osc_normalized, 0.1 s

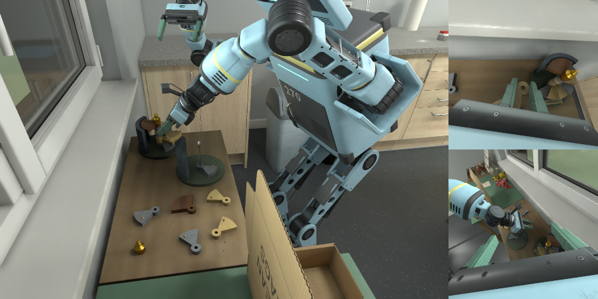R 488 -208 408, 46 67 -58, 82 -57 0, 110. L 601 -73 156, 59 -34 -73, -51 -86 -1, 25. Base. Camera 752 765 639, -34 -76 -56, -91 41 0

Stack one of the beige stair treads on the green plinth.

[0.000, 0.000, 0.000, 0.000, 0.000, 0.000, -1.00, -0.054, 0.010, 0.002, -0.003, -0.006, 0.109, 1.00, 0.000, 0.000, 0.000]
